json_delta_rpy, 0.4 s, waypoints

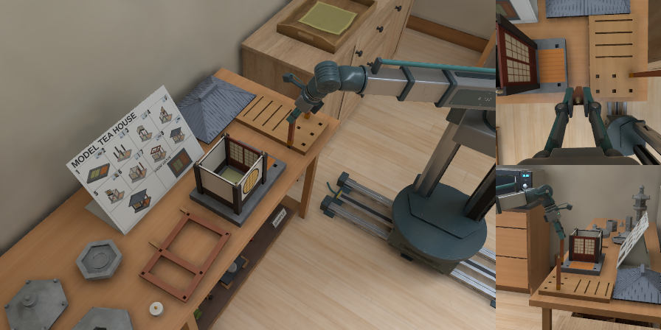R 478 -603 217, 0 -41 -91, -100 1 0, 15. Base. Camera 1373 -176 1182, -52 -35 -78, -56 83 0

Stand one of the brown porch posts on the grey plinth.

{"arm": {"position": {"x": 74.0, "y": -11.6, "z": -3.0}, "rotation": {"roll": 0.0, "pitch": -0.1, "yaw": 0.9}, "grip": 0.00}}
